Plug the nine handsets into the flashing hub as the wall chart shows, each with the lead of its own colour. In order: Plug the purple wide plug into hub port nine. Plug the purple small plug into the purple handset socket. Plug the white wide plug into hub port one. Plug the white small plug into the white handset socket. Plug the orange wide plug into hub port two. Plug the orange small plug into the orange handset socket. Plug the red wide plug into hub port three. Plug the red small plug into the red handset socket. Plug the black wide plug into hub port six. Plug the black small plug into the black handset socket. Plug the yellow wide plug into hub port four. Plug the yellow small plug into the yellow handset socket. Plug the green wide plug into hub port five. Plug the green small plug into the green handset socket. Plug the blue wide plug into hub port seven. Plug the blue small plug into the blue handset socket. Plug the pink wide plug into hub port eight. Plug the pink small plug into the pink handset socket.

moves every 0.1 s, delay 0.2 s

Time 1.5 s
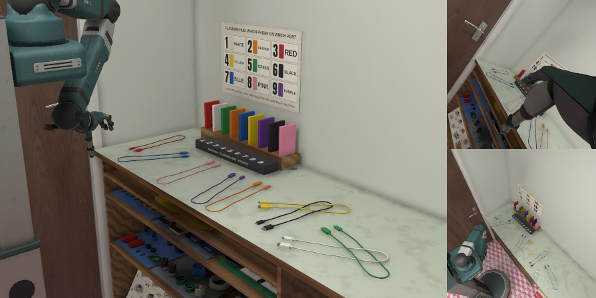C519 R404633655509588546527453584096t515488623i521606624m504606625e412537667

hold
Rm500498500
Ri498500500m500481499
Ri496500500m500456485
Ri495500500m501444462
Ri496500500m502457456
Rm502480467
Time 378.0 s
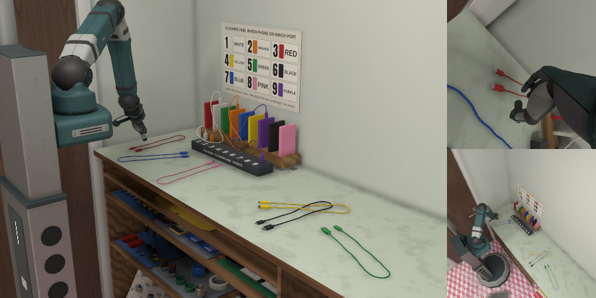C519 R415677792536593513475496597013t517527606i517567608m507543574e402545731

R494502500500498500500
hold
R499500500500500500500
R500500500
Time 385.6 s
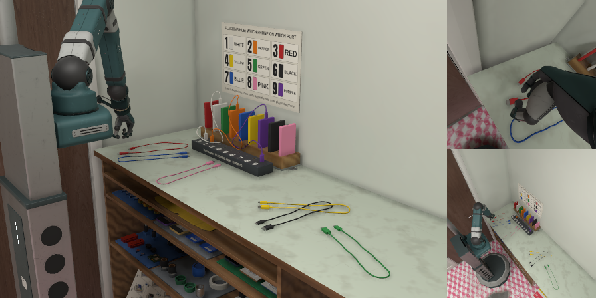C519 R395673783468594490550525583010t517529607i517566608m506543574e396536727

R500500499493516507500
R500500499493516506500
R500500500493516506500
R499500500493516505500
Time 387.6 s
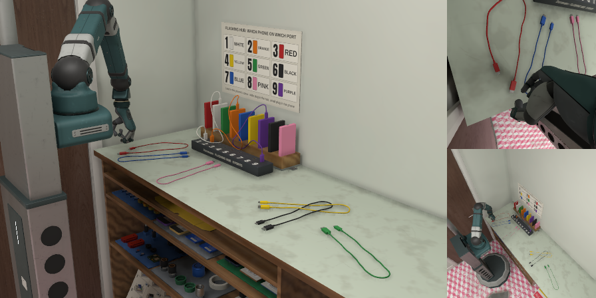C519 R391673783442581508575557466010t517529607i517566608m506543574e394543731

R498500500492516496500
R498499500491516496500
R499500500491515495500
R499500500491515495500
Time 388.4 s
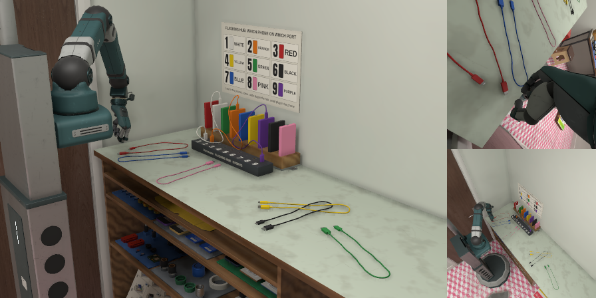C519 R390673783459591510551532420010t517529607i517566608m506543574e391552736

R499500501491514492500
R499501500491514491500
R499502500492514491500
R498503500492513491500
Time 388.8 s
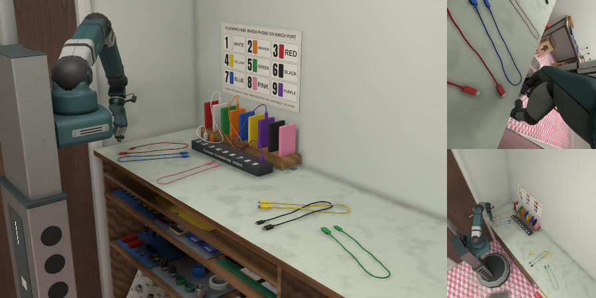C519 R390673783470595506538518409010t517529607i517566608m506543574e390557738

R498507501492512491500
R499514500493510492500
R500519500495508493500
R500513500497505496500
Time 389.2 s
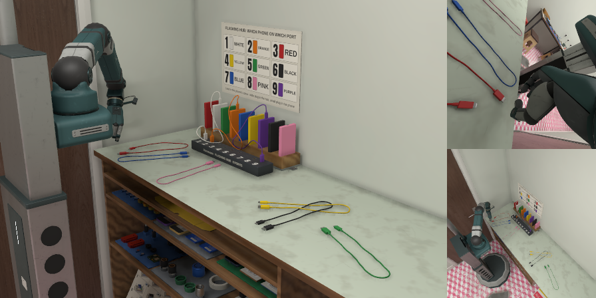C519 R390675783486599498518501402010t517529607i517566608m506543574e388570741

R500505500
hold
hold
R508508501501501500500
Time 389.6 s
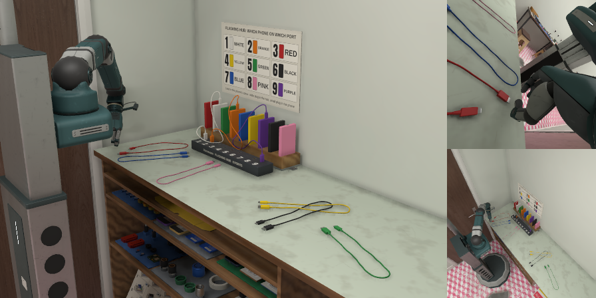C519 R390680783491599495512496401010t517529607i517566608m506543574e387576742

R514516502500503500500
R514518503500503500500
R510516502500502500500
R505512501
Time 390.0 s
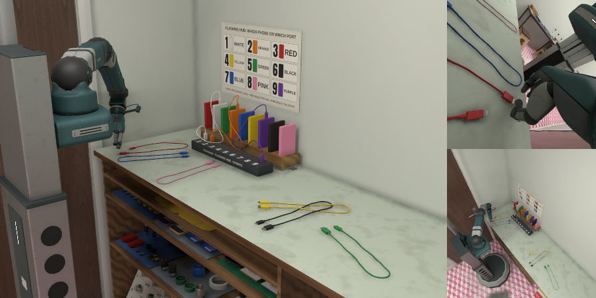C519 R393683783490599495510496401010t517529607i517566608m506543574e389579742

R502509500
R500508500
R500507500
R500504500
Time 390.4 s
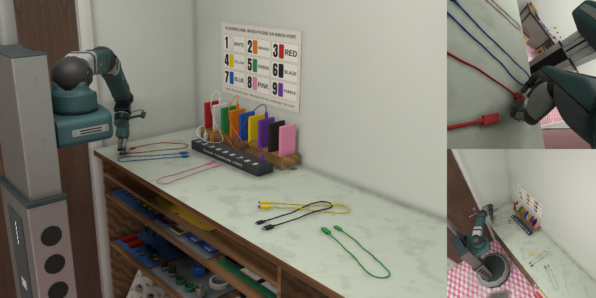C519 R396689784490599495508496400010t517529607i517566608m506543574e391587742

Ri500499500
Rt500505500i500495500
hold
R500503499500500500500
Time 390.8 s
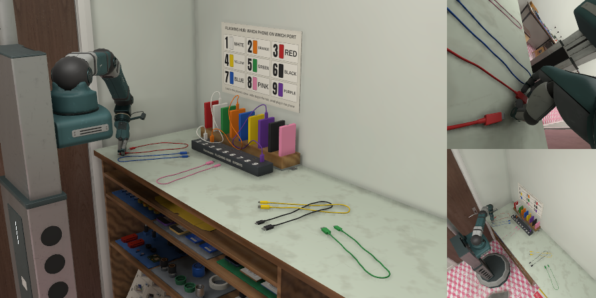C519 R396690784490599495508496400010t517529606i517565607m506543574e391588742

Ri500496501
Rt500498500i500499500
R500503500500500500500t500500499i500498499m500500498
R500502500m500500497
R500500500t500502500i500497500m500500497
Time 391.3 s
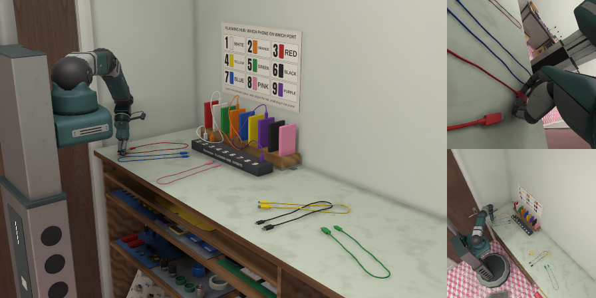C519 R396690784490599496508496400005t517532606i518561607m506543574e391587742

R500497500m500500497
R500496500m500500497
R500495500t501503499i501496499m500500497
Rm500500497
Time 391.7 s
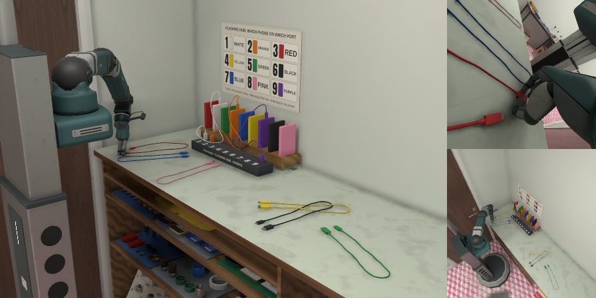C519 R396690784490599496508496400004t517533606i518561607m506543571e391587742

Rm500500497
Rt500503499
Rm500501498
R501497500t500504499i500495498
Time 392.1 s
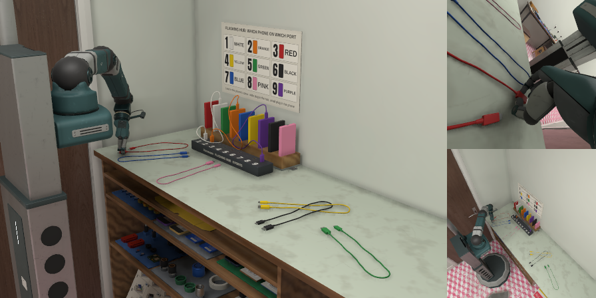C519 R396689784490599496508496400004t518533606i519560608m506543566e391585742

R502484500t500507497i501492496
R502471499501500501500t501509496i502491495m500501499
R503466499503496504500t501510496i502490495m500501498
R504468499506492507500
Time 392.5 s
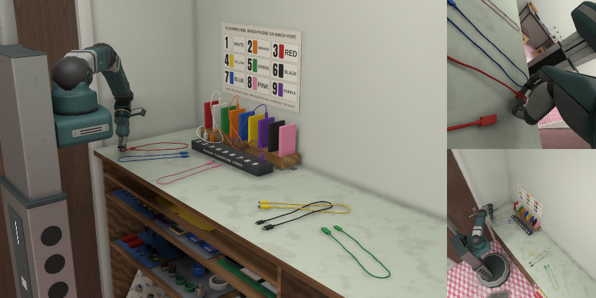C519 R396684784490599496508497400004t518533606i518560608m506544565e392583742

R504475499508489509500
R504481498508487509500
R504485498508487509500
R503487499509487508500
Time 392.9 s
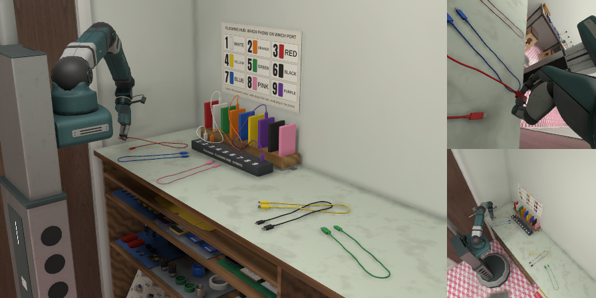C519 R397671783478597504523510403004t518533606i518560608m506545563e394561739

R503489499509486508500
R503489499509486507500
R503490499509486507500
R503490499508486506500
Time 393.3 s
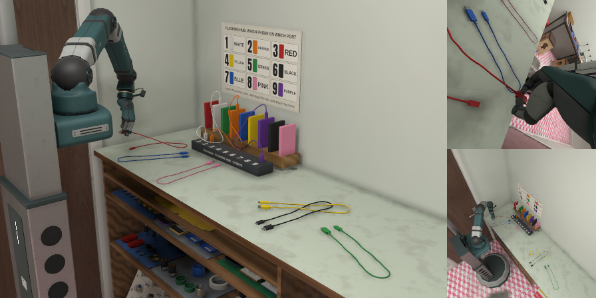C519 R398667783466593511538524411004t518533606i518560608m506545563e395552736

R503489499508486506500
R503489499509485505500
R503490499509485505500
R503490499509485504500
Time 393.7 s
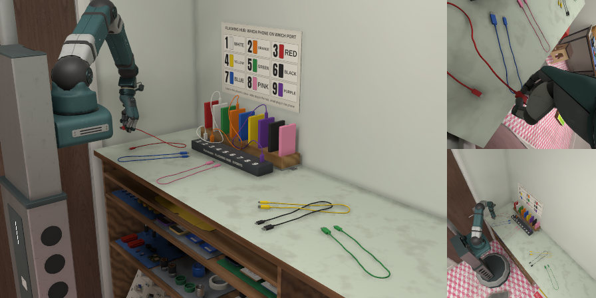C519 R399662783455588514553539424004t518533606i518560608m506545563e397544732

R503490500509485503500
R503489500508484503500
R503490499508484502500
R503490499509484502500
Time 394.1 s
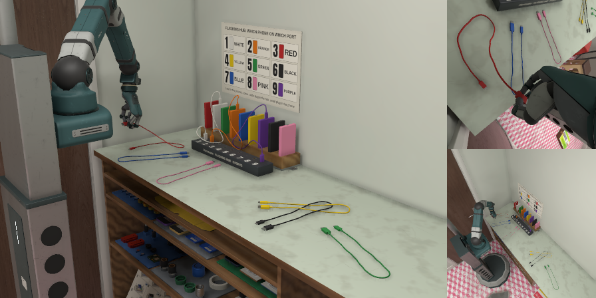C519 R401657783446583513567552447004t518533606i518560608m506545563e398535726

R503489500509484501500
R503490499508485501500
R503490499508485500500
R503490500508484499500
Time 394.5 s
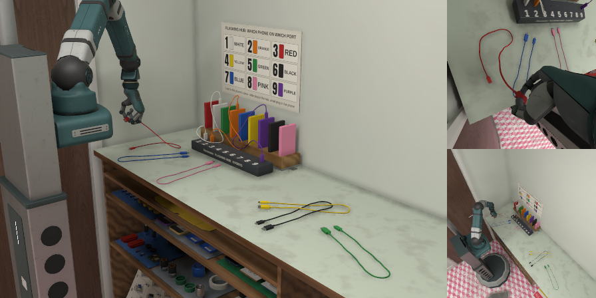C519 R401653783441580510575559468004t518533606i518560608m506545563e399530723

R503490500508483499500
R503490500508484498500
R504490499508484498500
R504490499507484497500
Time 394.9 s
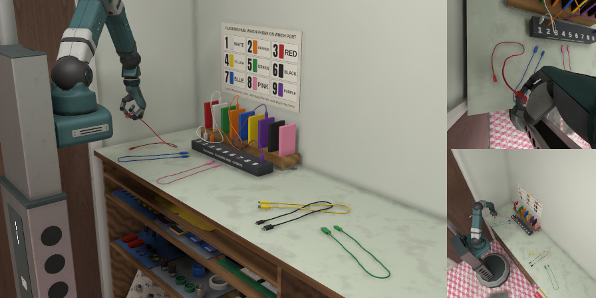C519 R403648783440580505580560498004t518533606i518560608m506545563e399524717

R503489500507484497500
R502490500507484496500
R503490500507484496500
R503490500507484495500
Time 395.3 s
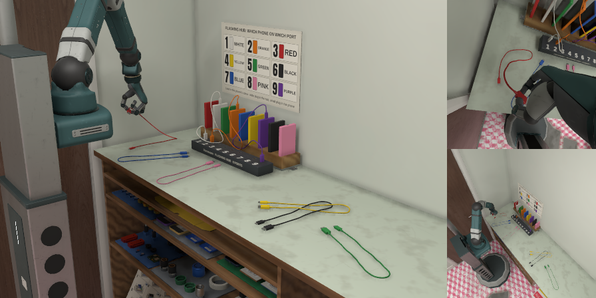C519 R404644782443582500580556521004t518533606i518560608m506545563e399521714

R503490499507484495500
R502489499507485495500
R502487500506485494500
R503485500506484494500
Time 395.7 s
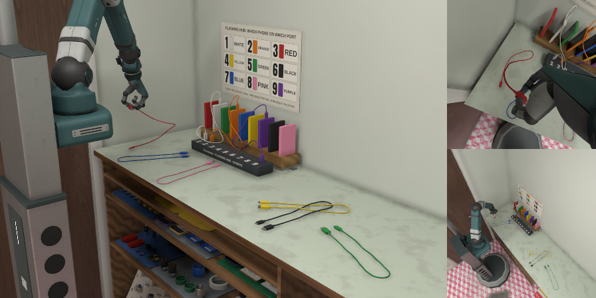C519 R406640782450587496575545548004t518533606i518560608m506545563e399517709

R504482500506485493500
R504476500507485493500
R504468499506485492500
R504461499505486492500
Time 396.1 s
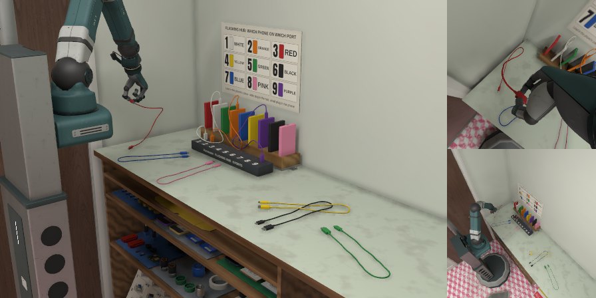C519 R408633782459591494567534566004t518533606i518560608m506545563e398513705

R505453499505488493500
R505448499504490493500
R505446499503491494500
R505446499503491494500
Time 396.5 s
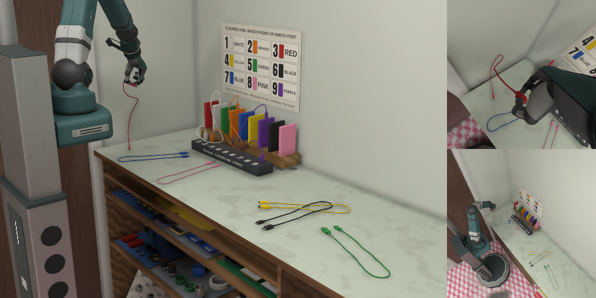C519 R410615782471596495556521580004t518533606i518560608m506545563e396506693

R505447500503491494500
R506446500503492494500
R506446499503492493500
R505447499503492493500
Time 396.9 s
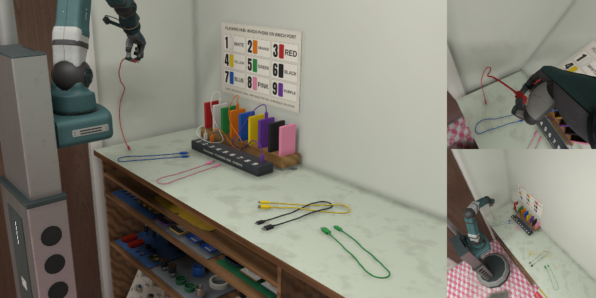C519 R413589782482598497545511588004t518533606i518560608m506545563e393500677

R505447499503492493500
R506447500503492493500
R505451500503493493500
R504458499502494494500
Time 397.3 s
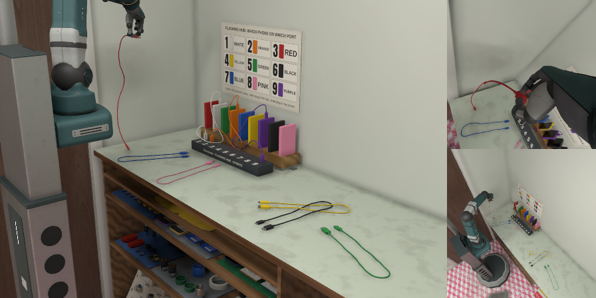C519 R416569781492600500536503593004t518533606i518560608m506545563e391499670

R504467499501495495500
R503475500501496496500
R501486500
R500495500
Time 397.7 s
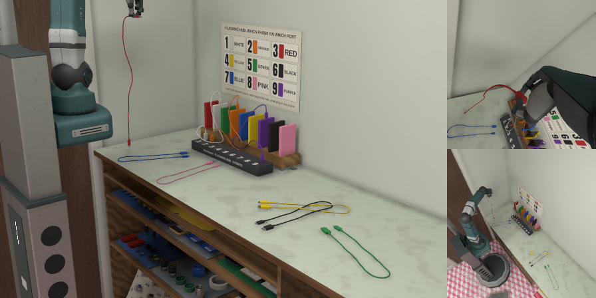C519 R418552781500600503528497596004t518533606i518560608m506545563e390498666

hold
hold
hold
hold
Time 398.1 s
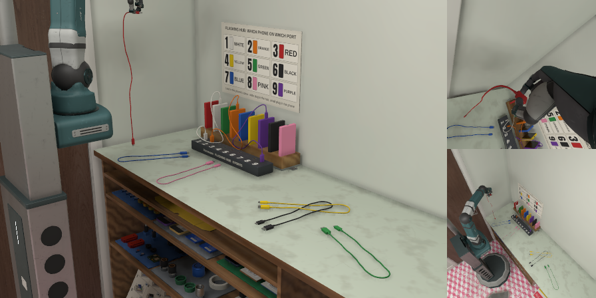C519 R418550781501600503527497596004t518533606i518560608m506545563e390498665

hold
hold
hold
hold
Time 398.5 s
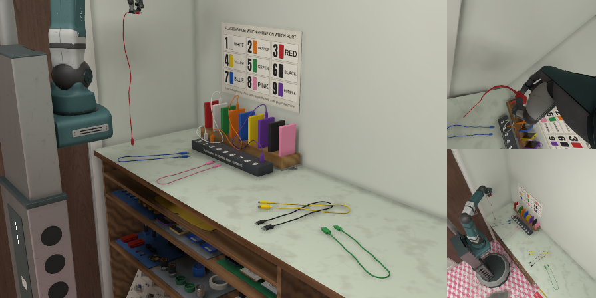C519 R418550781501600503527497596004t518533606i518560608m506545563e390498665

hold
hold
Rt500509496i502490494
hold
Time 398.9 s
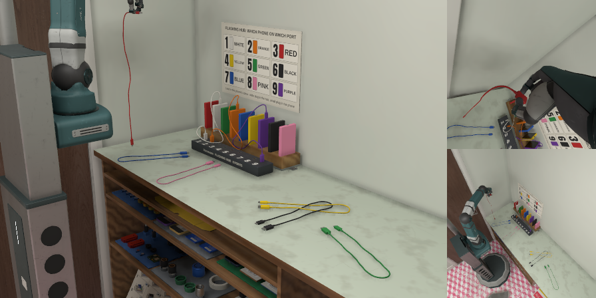C519 R418550781501600503527497596004t518533606i518560608m506545563e390498665

hold
hold
hold
hold
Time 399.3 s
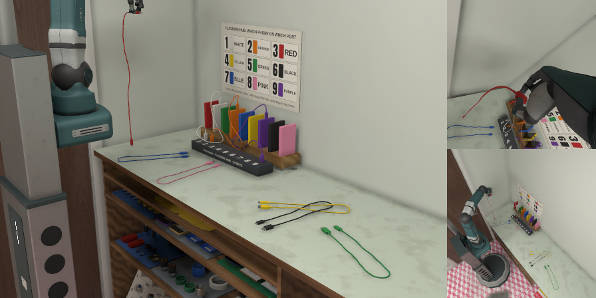C519 R418550781501600503527497596004t518533606i518560608m506545563e390498665

hold
R515500494500503500500
R531500489500507500500
R542500485500510500500
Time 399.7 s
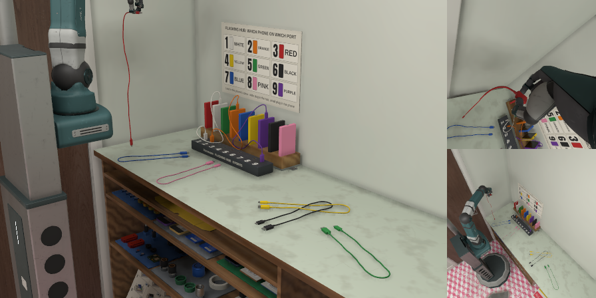C519 R420550780501600503528497596004t518533606i519560608m506545563e390498665

R548500482500511500500
R550500480500512500500
R551500479500512500500
R551500477500512499500
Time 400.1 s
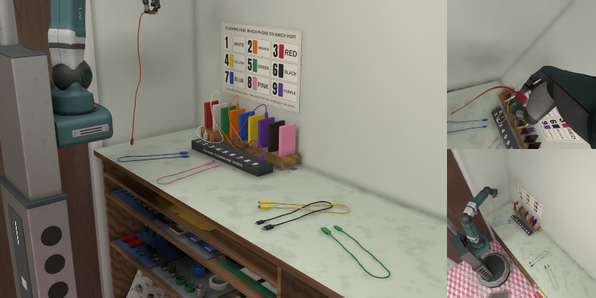C519 R436550775501600503541497591004t518533606i519560608m506545563e391498664

R551500474500512499500
R549500472500512499500
R549499471500512499500
R548499470499511499500
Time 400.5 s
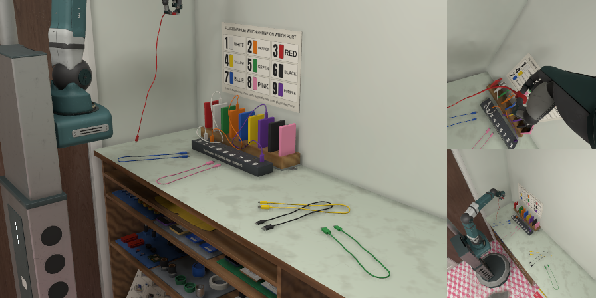C519 R459550764502600503559496581004t518533606i519560608m506545563e393498664

R547500468499511500500
R545501466500512500500
R544500464500512499500
R543499462500511499500
